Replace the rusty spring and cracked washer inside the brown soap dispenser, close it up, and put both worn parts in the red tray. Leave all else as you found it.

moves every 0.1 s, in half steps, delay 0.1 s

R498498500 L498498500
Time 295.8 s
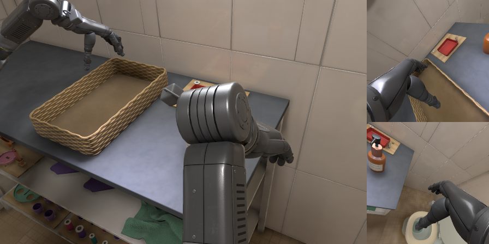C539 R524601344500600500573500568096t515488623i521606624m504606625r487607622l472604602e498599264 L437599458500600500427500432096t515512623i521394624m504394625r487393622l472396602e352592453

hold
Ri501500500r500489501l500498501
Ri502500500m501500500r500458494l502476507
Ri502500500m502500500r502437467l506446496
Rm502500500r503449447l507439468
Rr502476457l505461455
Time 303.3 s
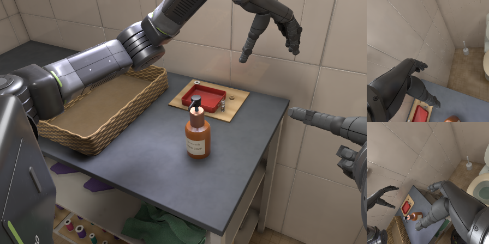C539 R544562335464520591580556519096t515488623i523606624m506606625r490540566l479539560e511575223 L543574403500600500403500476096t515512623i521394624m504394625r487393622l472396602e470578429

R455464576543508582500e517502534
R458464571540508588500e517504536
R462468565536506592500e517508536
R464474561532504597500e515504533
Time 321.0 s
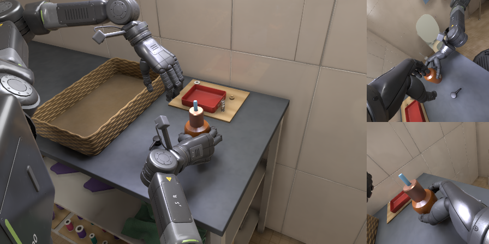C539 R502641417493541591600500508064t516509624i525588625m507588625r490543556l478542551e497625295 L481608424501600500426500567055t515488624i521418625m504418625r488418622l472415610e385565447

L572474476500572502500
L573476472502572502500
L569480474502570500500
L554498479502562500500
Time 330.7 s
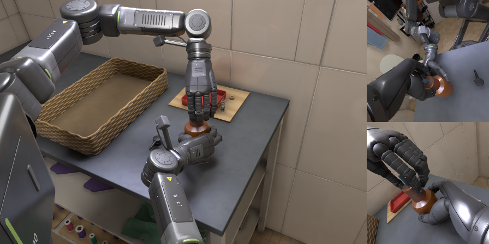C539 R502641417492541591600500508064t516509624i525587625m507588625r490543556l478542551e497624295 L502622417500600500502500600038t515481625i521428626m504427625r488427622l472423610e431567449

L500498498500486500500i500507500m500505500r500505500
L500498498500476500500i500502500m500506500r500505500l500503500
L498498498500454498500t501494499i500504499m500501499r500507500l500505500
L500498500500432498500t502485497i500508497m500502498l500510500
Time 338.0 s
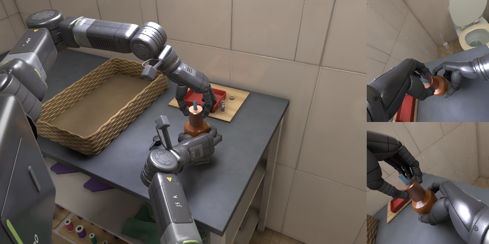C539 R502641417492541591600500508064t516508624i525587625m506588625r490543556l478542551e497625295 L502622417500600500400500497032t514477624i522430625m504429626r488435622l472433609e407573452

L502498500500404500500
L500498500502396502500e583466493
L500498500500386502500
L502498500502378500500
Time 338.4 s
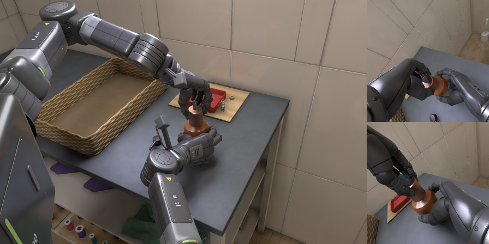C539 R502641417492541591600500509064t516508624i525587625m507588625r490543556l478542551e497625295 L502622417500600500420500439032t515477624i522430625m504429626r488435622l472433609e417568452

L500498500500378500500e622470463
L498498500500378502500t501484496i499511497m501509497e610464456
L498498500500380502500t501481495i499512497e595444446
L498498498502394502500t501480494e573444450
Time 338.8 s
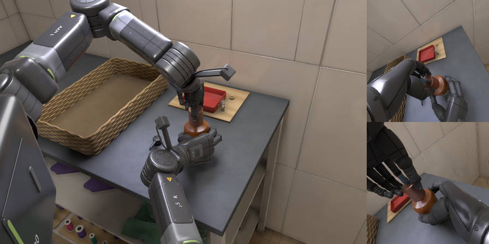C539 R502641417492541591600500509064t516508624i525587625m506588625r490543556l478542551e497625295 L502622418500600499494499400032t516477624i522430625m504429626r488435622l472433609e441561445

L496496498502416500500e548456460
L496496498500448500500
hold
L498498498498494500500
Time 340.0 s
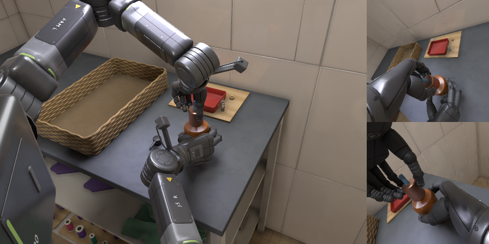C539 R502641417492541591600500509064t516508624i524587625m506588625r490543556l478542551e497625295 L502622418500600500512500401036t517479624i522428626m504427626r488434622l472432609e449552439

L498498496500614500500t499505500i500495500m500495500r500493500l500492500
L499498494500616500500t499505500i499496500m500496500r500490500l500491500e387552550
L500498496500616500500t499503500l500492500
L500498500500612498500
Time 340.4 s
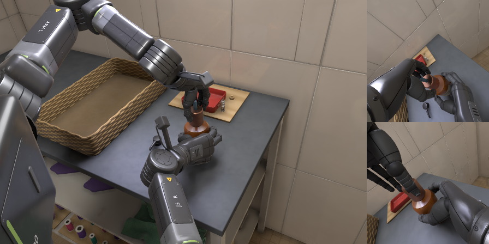C539 R502641417492541591600500508064t516508624i525587625m506588625r490543556l478542551e497625295 L502622417499600500437499423046t516484624i522423626m504423626r488425622l472423609e431557447

L500498500498608498500
L498498498498600498500
L500498498498594498500
L502498500498590500500
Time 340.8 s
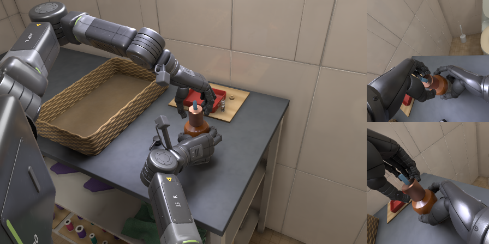C539 R502641417492541591600500508064t516508624i524587625m506588625r490543556l478542551e497625295 L501622417499600501401500486046t515484624i521423625m504422626r488423622l472420609e410569452

L502498500498586500500
L502498500500586498500
L500498500500586498500
L502498500500582498500
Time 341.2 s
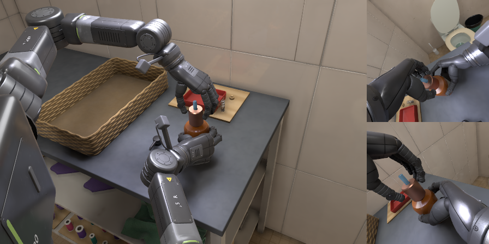C539 R502641417492541591600500508064t516508624i524587625m506588625r490543556l478542551e497625295 L501622417500600500411500546046t515484624i521423625m504422626r488422622l472420609e407572452

L500498498500574500500
L500498498500558500500
L500498498500532500500
L500500498500512500500
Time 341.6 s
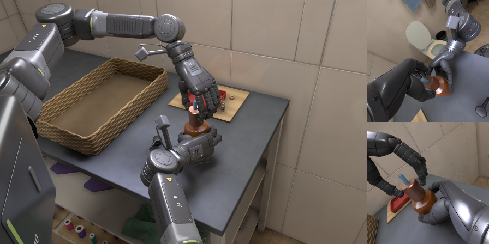C539 R502641417492541591600500508064t516508624i524587625m506588625r490543556l478542551e497625295 L502622417500600500441500581046t515484624i521423625m504422626r488422622l472420609e414570452

hold
L500498498
Lt500498500i500501500m500502500r500502500l501502500
L500498498500496500500t500494500i500505500m500506500r500505500l501506500
L500500498500490500500r500506500l500506500
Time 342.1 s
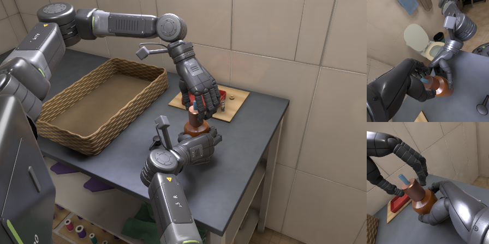C539 R502641417492541591600500508064t516508624i524587625m506588625r490543556l478542551e497625295 L501622417500600500443500582045t515483624i521423625m504423626r488423622l472422609e415570452

L500500500500488500500i500505500m500506500r500506500l500506500
L500498498500490500500t500501500i500505500m500506500r500506500l500505500
L500498498500488500500i500501500m500503500r500506500l500505500
L500498498500482500500t501493499i500503499m500502499
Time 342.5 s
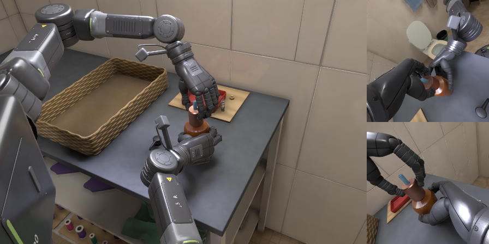C539 R502641417492541591600500508064t516508624i524587625m506588625r490543556l478542551e497625295 L501622417500600500437500578036t515481624i521429626m504430626r488431622l473429609e413570452

L500498500500462500500t501484497i499507498m500504498
L500498500502438500500t502476494i499512497m500506497
L500498498502424500500t501480495m500507497
L502496498500418500500t501487497i500508498m500506498
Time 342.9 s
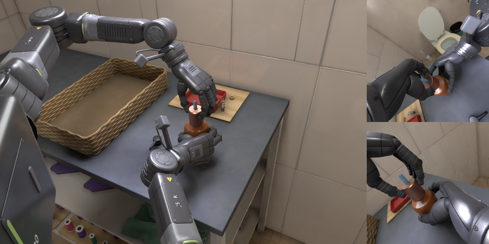C539 R502641417492541591600500509064t516508624i524587625m506588625r490543556l478542551e497625295 L501622417500600501415499553033t515477624i521429625m504429625r488434622l472432609e409572452

L502496498500416500500t501486497i500510498m501507498
L502496498500414500500t501483496i499511498
L502496498500412500500t501481495i499512497m500508497
L502496500500406500500
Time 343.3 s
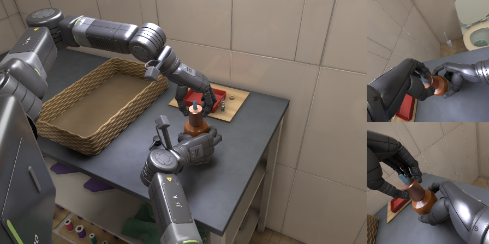C539 R502641417492541591600500509064t516508624i524587625m506588625r490543556l478542551e497625295 L502622417500600500400500497033t515477624i521429625m504429625r488434622l472432609e407572452

L502496500500396500500t502481495
L502496500500390500500
L502496498502390500500e610460480
L502496500502390500500e611452470
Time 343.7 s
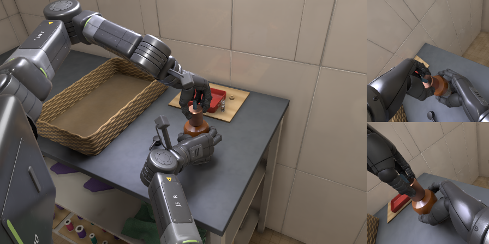C539 R501641417492541591600500509064t516508624i525587625m506588625r490543556l478542551e497625295 L502622417500600499427499431033t515477624i522430625m504429625r488434622l472432609e420568451

L500494500502388500500t501484496i499510497m501507498
L500494500500390500500t501482495i499511497e596466456
L498494500500390502500t501481495i499512497m501508498e582456453
L498494500502402500500e564454456
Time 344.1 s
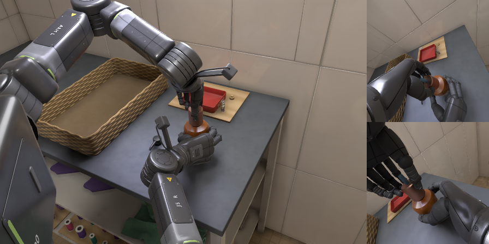C539 R502641417492541591600500509064t516508624i525587625m506588625r490543556l478542551e497625295 L502621418500600499507499400033t515477624i521429625m504429625r488434622l472432609e446557442

L498494498502422500500e545472466
L500498498500450500500
hold
L498498500500496500500t501484496i499510498m500507498
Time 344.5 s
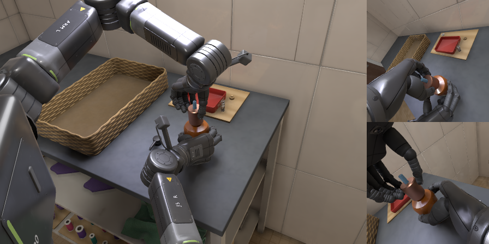C539 R502641417492541591600500509064t516508624i525587625m506588625r490543556l478542551e497625295 L502621418500600500544500410033t515477624i521429625m504429625r488434622l472432609e452553438

L498498498t501488497i499508498m500506498
hold
hold
hold
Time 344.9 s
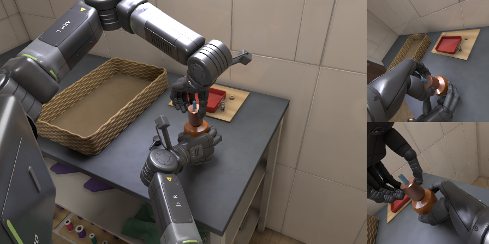C539 R502641417492541591600500509064t516508624i525587625m506588625r490543556l478542551e497625295 L502621418500600500545500411033t515477624i521429625m504429625r488434622l472432609e453554437

L500486498500502500500e494482497
L500470498500508500500e491468493
L500452498500522500500e478462498
L500442498500536500500e467468505
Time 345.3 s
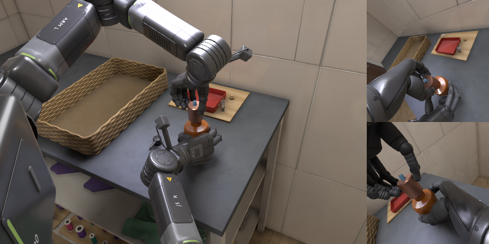C539 R502641417492541591600500509064t516508624i525587625m506588625r490543556l478542551e497625295 L502617418500600500541500409033t515478624i521430625m504429625r488434622l472432609e452550437

L500434500500546500500
L498434500500548500500
L496450504500544500500t500484496i500509498
L493470513500540500500t500482496i500510498m500506498
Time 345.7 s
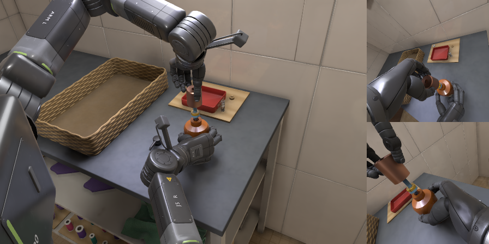C539 R502641417492541591600500509064t516508624i525587625m506588625r490543556l478542551e497625295 L502605418500600500511500401033t515478624i521430625m504429625r488434622l472432609e444545438

L483490533500552500500t500487498i500508499m500505499
L471506554500568500500t501486497
L460516571500584500500i499509498m501506498
L455524580500590500500t501484496i499510498m501507498
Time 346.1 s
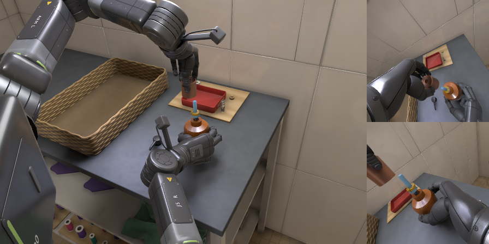C539 R502641417492541591600500509064t516508624i525587625m506588625r490543556l478542551e497625295 L498604426500600499469499405033t514477624i521430625m504429626r488434622l472432609e429550446

L455536576502586500500t502481495i499511497m501508498
L462554569502580500500t502480495i499512497
L473576550502560500500
L483596533500538500500
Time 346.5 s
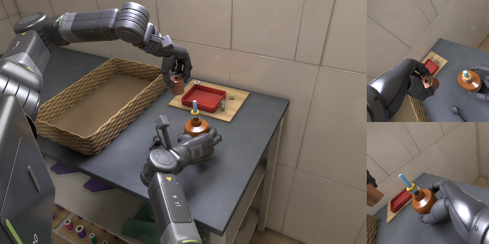C539 R502641417492541591600500508064t516508624i524587625m506588625r490543556l478542551e497625295 L489613442500600500422500438033t514477624i521430625m504429626r488434622l472432609e399575451

L493608515500518500500
L498610504
L500598498e498494502
L500584498e506486505
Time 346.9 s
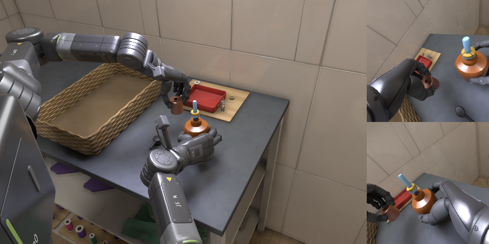C539 R502641417492541591600500508064t516508624i524587625m506588625r490543556l478542551e497625295 L487635445500600500415499448033t515477624i521430625m504429626r488434622l472432609e390583449

L500564498
L502548498
L502534498t501487497i500508498m500506498
L502522498
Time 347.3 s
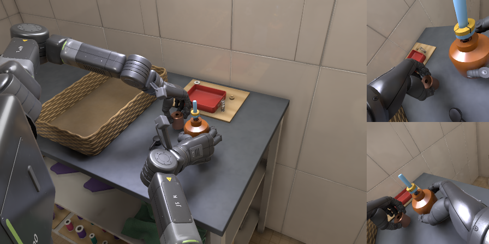C539 R502641417492541591600500508064t516508624i524587625m506588625r490543556l478542551e497625295 L487648445500600500415500447033t514477624i521430625m504429626r488434622l472432609e392580450

L500512498
hold
hold
L500498500500506500500t501490498i499506499m500504499
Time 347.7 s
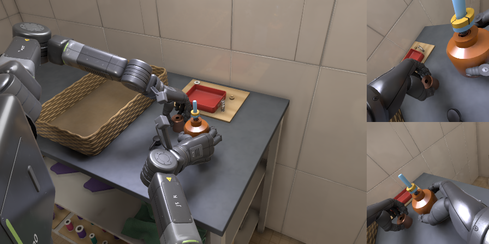C539 R502641417492541591600500508064t516508624i524587625m506588625r490543556l478542551e497625295 L487650445500600500415500447033t514478624i522430625m504429625r488434622l472432609e393580450

L502498500502510500500t500497500i500502500m500501500
L502498498502508500500t500501500i500499500m500499500r500499500l500499500
Lt500501500i500499500m500499500r500498500l500498500
L500500498t500501500i500498500m500498500r500497500l500497500
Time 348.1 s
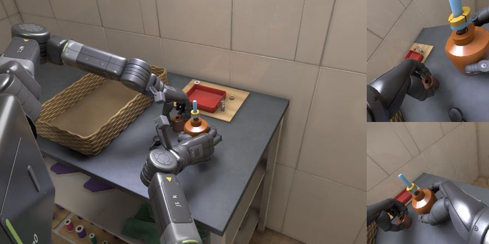C539 R502641417492541591600500508064t516508624i524587625m506588625r490543556l478542551e497625295 L488650445500600500413500452036t514479624i522429625m504428626r488434622l472431609e392580450

L500496500t500502500i500498500m500497500r500497500l500497500
L500478500t500505500i500494500m500494500r500493500l500493500
L500458500t500509500i500491500m500491500r500487500l500486500
L500442500r500487500l500488500
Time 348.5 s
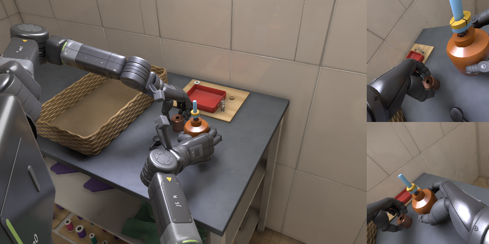C539 R502641417492541591600500508064t516508624i524587625m506588625r490543556l478542551e497625295 L487648445500600500412500452044t514483624i522424625m504423626r488428622l472425609e391580449

L500438500
L500448500
L500466500t501500500
L500484498
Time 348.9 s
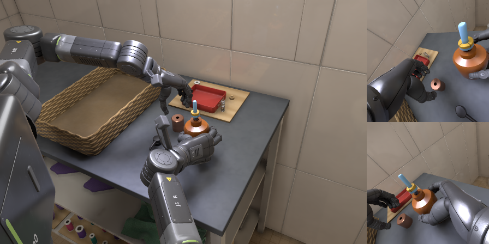C539 R502641417492541591600500508064t516508624i524587625m506588625r490543556l478542551e497625295 L487637445500600500412500452056t514489624i522419625m504418626r488417622l472415609e389581449

hold
L502498498
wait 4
L502500498
L504500498
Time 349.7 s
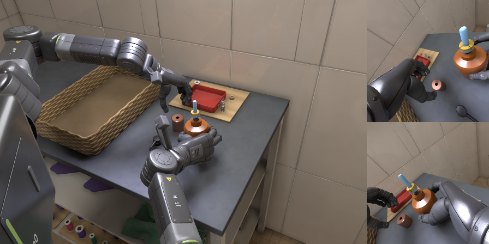C539 R502641417492541591600500508064t516508624i524587625m506588625r490543556l478542551e497625295 L487636445500600500412500452055t515488624i522419625m504418626r488417622l472415609e388581449

hold
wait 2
Lt500501500i499498500m500501499
Lt500506501i498492501m501511496r500506498l501501500
Lt500514501i496484501m501530479r500524489l503517499
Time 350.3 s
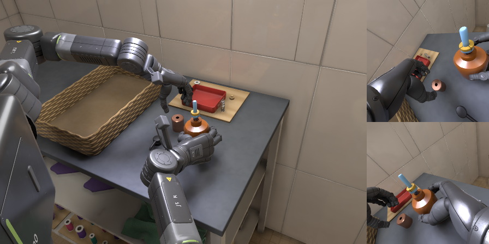C539 R502641417492541591600500508064t516508624i524587625m506588625r490543556l478542551e497625295 L487636445500600500412500452056t515489624i521417625m504419625r488417622l472415609e389581449

Lt500520499i495481498m502536461r502541465l506540485
Lt500517498i496485497m502525457r503534451l506543463
Lm501510474r502517461l504525455
Ll500507467
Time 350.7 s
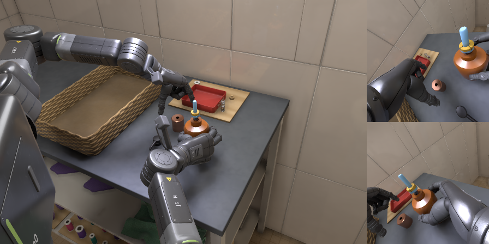C539 R502641417492541591600500508064t516508624i524587625m506588625r490543556l478542551e497625295 L487636445500600500412500452070t515511623i516395624m506457579r490460574l479462574e389581449

Lm500500495l500499487
Lr500500498l500500496
L500488498t500495501i499505501r500499496
L500470498t500490502i499511502r500499497
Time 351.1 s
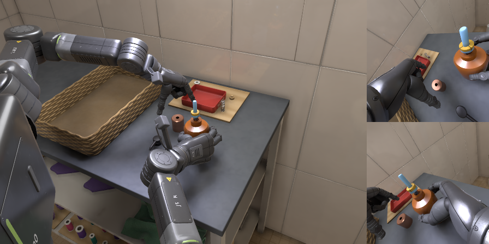C539 R502641417492541591600500508064t516508624i524587625m506588625r490543556l478542551e497625295 L487635445500600500413500452070t515511623i515396624m506457575r490460568l478461560e389581449

L502446498t500488501i500511501
L504420496500498500500t500488500i500513500
L505408490500490500500t500490500i500511500
L510404481500480500500t500490500i500512500
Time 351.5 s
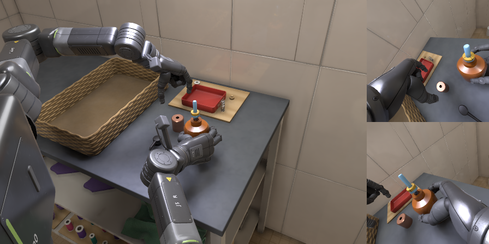C539 R502641417492541591600500508064t516508624i524587625m506588625r490543556l478542551e497625295 L488623445500600500413500450049t515497625i515410625m506457574r490460566l478462560e389581449

L515418471500470500500t500488500i500511500
L521438462500460500500t500495500i500505500m500500499r500500499l500499499
L524458454500452502500t500502500m501500500
L527474450500448502500t500499500i500502500
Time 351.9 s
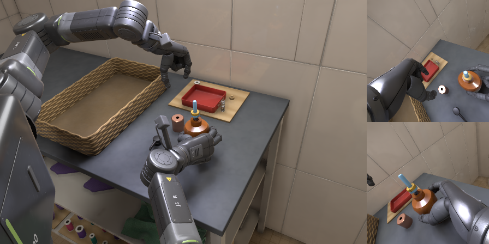C539 R502641417492541591600500508064t516508624i524587625m506588625r490543556l478542551e497625295 L491608439501600500427501431033t515487625i515421625m506457574r490460566l478461560e398575451

L527484450500444500500t500497500i500502500
L527488450500444500500
L527488448500444500500i500503500m499500500e604452481
L527488448500444500500t500490499i501511499m499500498r500500499l501500499e601448473
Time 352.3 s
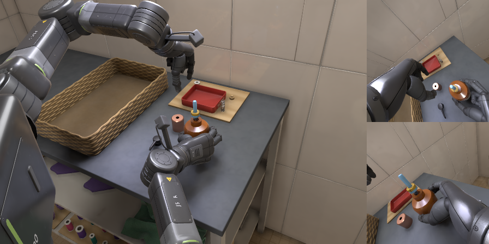C539 R502641417492541591600500508064t516508624i524587625m506588625r490543556l478542551e497625295 L496605429500600500459500409031t515485625i515423625m507457574r490460566l478461559e418566451

L524488452500448500500t500498500i500499500m499500500r500500501l501500500e589450468
L520492460500456500500r500500501e569454468
L515502469500464500500m500500501e551464472
L510516477500474500500t500502500i500498500e536472477
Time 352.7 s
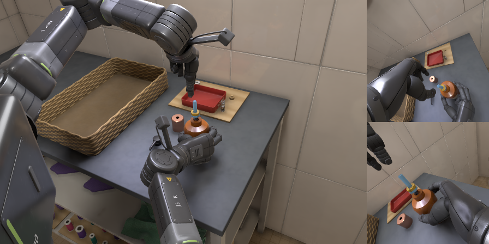C539 R502641417492541591600500509064t516508624i525587625m506588625r490543556l478542551e497625295 L501604420500600500492500400027t515482625i515423625m506457574r490460566l479461559e437556445

L507524485500484500500e524482484
L503522492500492500500e511488491
L500516496e502492496
Le498496500
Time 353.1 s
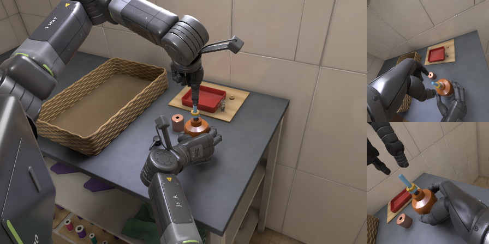C539 R502641417492541591600500508064t516508624i524587625m506588625r490543556l478542551e497625295 L502608418500600501503501400029t515484625i515423625m506457574r490460566l479461559e443551442

hold
hold
hold
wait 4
L498516498498500496500t500494500i500505500e494502503
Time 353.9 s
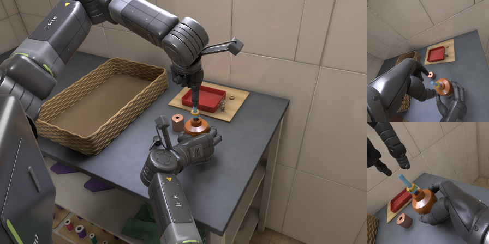C539 R502641417492541591600500508064t516508624i524587625m506588625r490543556l478542551e497625295 L502609418500600500503500400029t515484625i515423625m506457574r490460566l479461559e443551441

L496534498499500492500e492500503
L496548498501500490500t500494500i500505500e493504505
L498548498501500488500t500495500i500505500
L498540498499500490500t500495500i500505500
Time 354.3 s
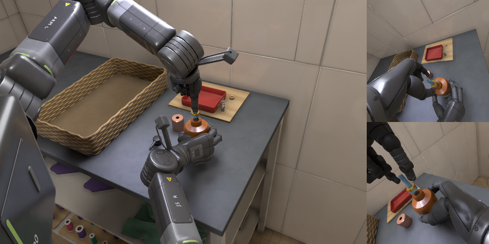C539 R502641417492541591600500508064t516508624i524587625m506588625r490543556l478542551e497625295 L501616418506600500503500400021t515478625i515427625m506457574r490460566l479461559e442551442

L498528500499500492500t500495500i500505500
L498512500500500496500t500495500i500505500
Lt500495500i500505500
Lt500495500i500505500
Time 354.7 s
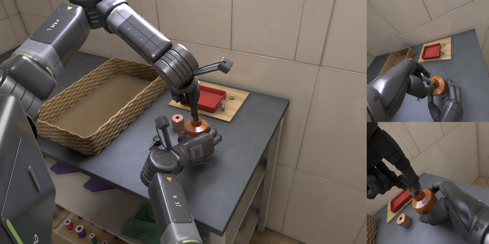C539 R502641417492541591600500508064t516508624i524587625m506588625r490543556l478542551e497625295 L501621418510599500503500400012t515472625i516433626m506457574r490460566l479461559e441554443

Lt500495500i500505500
Lt500497499i500503499
Lt501493498i501507498m500500498r500500498l500500499
Lt500491497i501509497m500500497r500500497l500500497
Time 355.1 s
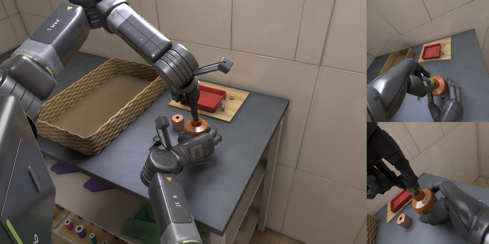C539 R502641417492541591600500508064t516508624i524587625m506588625r490543556l478542551e497625295 L501621418510599500503500400009t515470625i515435626m506457574r490460566l479461559e442554443

L500496498t500490497i501510497m500500497
L502482498m500500497r500500497
L502464498m500500497r500500497l501499498
L500446498i501509498m500500497l501499498
